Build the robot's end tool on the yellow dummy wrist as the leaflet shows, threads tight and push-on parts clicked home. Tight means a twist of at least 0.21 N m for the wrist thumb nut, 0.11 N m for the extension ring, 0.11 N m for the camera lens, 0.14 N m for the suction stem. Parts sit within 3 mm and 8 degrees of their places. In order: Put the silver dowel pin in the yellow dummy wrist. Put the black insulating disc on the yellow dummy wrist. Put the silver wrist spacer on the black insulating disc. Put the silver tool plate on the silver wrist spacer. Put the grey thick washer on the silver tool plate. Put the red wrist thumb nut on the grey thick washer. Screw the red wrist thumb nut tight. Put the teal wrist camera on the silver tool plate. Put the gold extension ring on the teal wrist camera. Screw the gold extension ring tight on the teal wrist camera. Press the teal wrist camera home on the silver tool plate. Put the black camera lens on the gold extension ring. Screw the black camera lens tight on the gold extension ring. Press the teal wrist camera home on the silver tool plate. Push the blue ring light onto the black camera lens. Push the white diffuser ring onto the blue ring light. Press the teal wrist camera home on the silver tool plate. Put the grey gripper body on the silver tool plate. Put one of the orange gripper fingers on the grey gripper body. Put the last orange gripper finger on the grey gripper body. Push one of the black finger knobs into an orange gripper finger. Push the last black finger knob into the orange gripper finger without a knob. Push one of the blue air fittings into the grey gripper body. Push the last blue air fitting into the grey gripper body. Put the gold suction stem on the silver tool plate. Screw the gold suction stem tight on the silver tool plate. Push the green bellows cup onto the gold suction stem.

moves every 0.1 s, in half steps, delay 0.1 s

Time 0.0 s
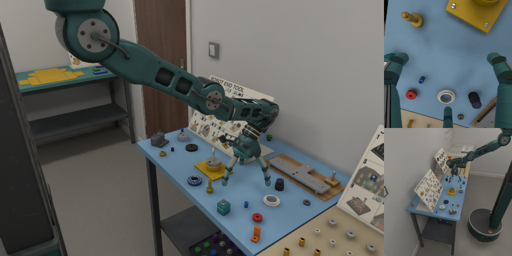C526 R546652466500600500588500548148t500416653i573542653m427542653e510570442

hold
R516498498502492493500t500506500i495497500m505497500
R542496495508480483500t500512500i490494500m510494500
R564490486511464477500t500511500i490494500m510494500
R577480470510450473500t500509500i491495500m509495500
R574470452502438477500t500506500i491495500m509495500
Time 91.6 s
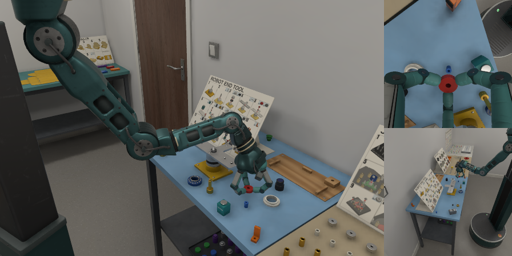C526 R543650451501600500405501533026t500478635i519511635m482510636e463602438

R465474581500464500500i492494495m508494494
R463476582500464500500t500504498i494495496m507495496
R463478584500466502500t500505497i493494495m508494495
R465478583500466502500t500504498i494494496m507495496
R467478583502466501500t500503499i495495497m505495497
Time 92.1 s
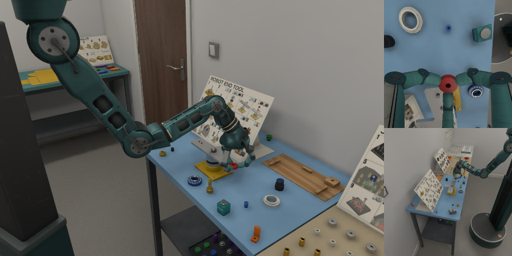C526 R534644471500600499400500503026t500478635i519511635m482510636e459603444

R465480581502466501500i495495497m505495497
R463482582500466500500i495495497m505495496
R466486579500466500500i495495497m505495497
R469490574502468500500t500504498i495495497m505495497
R474500560502474501500i495495497m505495497
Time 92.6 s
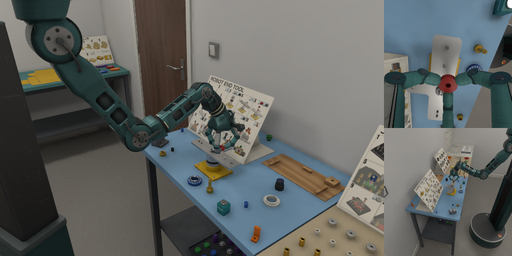C526 R525639493501600500404500471027t500477636i519511636m482510636e457601451

R480510544500482502500i496495497m505495497
R488514528500490500500i496495497m505495497
Ri496495497m505495497
Ri496495497m505495497
Ri496495497m505495497
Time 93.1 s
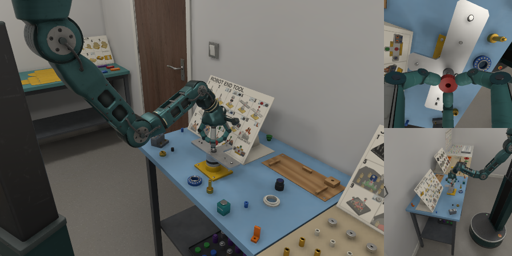C526 R521641502500600500408500460027t500478636i519511636m482510636e456601454

Ri496495497m505495497
R500502500i496495497m505495497
R500506500500498502500i496495497m504495497
R500508500i496495497m504495497
R500508500i496495497m504495497
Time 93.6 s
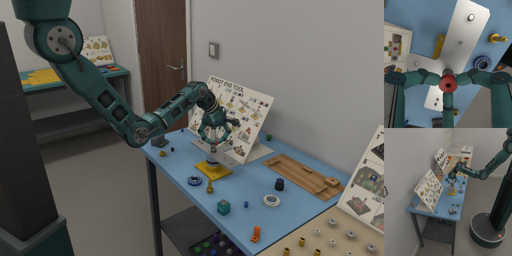C526 R521642501499600500409500459027t500478636i519511636m482510636e456601453

R500508500i496495497m504495497
R500508500i496495497m504495497
R500508500i496495497m504495496
R500510498i496494497m504495496
R500508500i496494497m504495497
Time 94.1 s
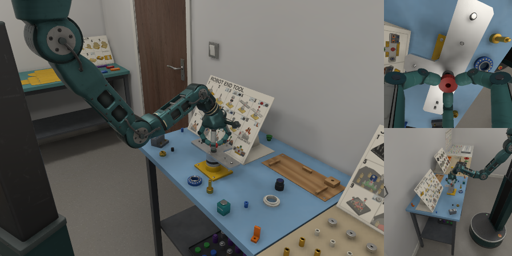C526 R521644501499600500409499459027t500478636i519511636m482510636e456601453

Rt500504497i496494497m504495497
Rt500505497i496494496m505494496
Rt500504498i496494497m504494497
Ri496494497m504494497
R500500500500524500500i497495497m504495497
R500500500500568500500i497495497m503495497
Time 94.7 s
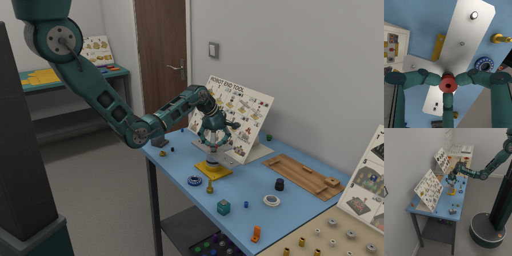C526 R521645501499600500404499472027t500478635i519511635m482510636e456601453

R500500500500598500500i498495498m503495498
R500500500500606500500i497495498m503495497
R500500502498608500500i497495498m504494497
R500500502498608500500i496494497m505494496
R502500501500606498500t500505498i496494497m505494497
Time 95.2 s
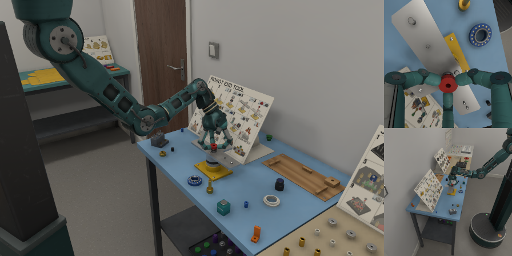C526 R521645501500600501418499558027t500478635i519511635m482510636e461593464

R502500501500608498500i496494497m505494497
R500500502500608500500i496494497m505494497
R502500501500608502500i496494497m504494497
R502500500499584502500i496494497m504494496
R500498500498540500500i496494497m504494497
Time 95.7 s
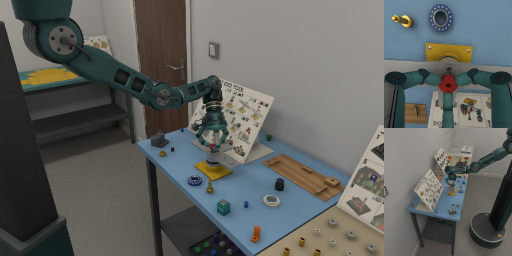C526 R522645501500600499499501600026t500478635i520511635m482510636e474575474

Ri496494497m504494497
Rt500503498i497495498m503495498
Rt500502498i498496498m502496498
Ri498496498m502495497
R500500502i498496498m503495497
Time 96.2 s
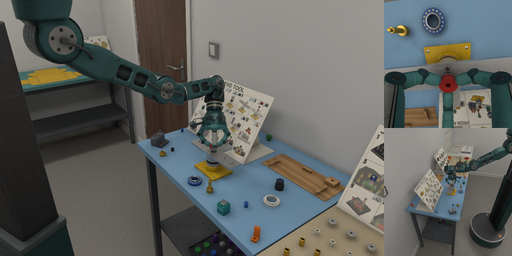C526 R522645501500600499503501600027t500478635i520511635m482510636e475574475

Ri498496498m503495498
R501500504t500503499i498496498m502495498
Ri498496498m502496498
Ri498495498m503495498
R500500502t500504498i497495498m503495497
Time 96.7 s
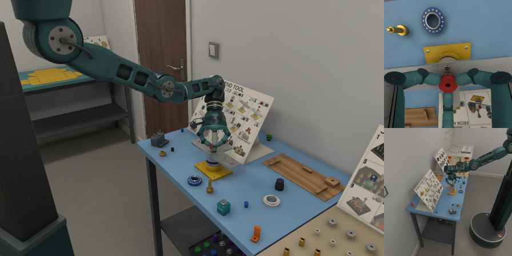C526 R522645501500600499503501600027t500477636i520511635m482510636e475573475

Ri497496498m503496498
Rt500501499i499499499m501499499
Rt500499500i501500500m499500500
Rt500498500i501501500m499501500
Rt500498500i502501500m498501500
Rt500498500i502501500m498501500
hold
Ri500500499
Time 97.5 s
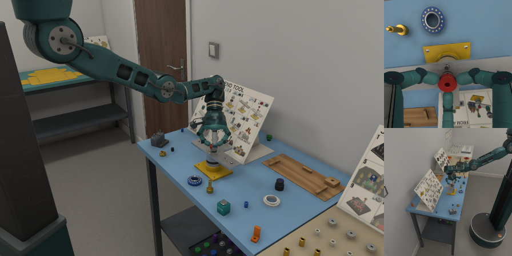C526 R522645502500600499503501600033t500474636i522513636m480512636e475573475

R500500500500494500500i499500500
R500500500502456500500
R500500500502414500500i500500501m498501500
R498500499500396500500
R498500499500392500500
